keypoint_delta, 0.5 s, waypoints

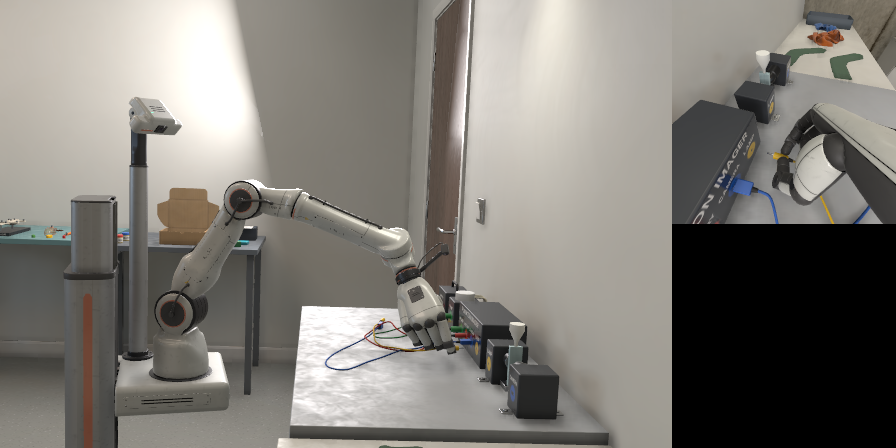R 298 473 1623, 47 87 13, -2 15 -99, 0, tips 25 53 154, 26 79 157, 9 64 88, -14 61 79, -31 60 72. Base. Camera 507, 0 11 99, 100 -3 0

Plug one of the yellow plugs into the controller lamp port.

R526502500501498509502499500t500504498i500496498m500500500r500500499l501500500 B500500500
